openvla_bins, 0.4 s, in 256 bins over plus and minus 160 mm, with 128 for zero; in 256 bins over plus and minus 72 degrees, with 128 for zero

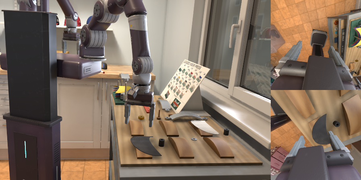R 14 125 974, -6 97 24, 98 10 -19, 85. L -415 -248 1607, -6 97 24, 95 13 -27, 94. Base. Camera 455, 6 -97 -24

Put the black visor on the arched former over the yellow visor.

131 123 117 127 177 138 219 128 128 128 128 128 128 255 128 128 128
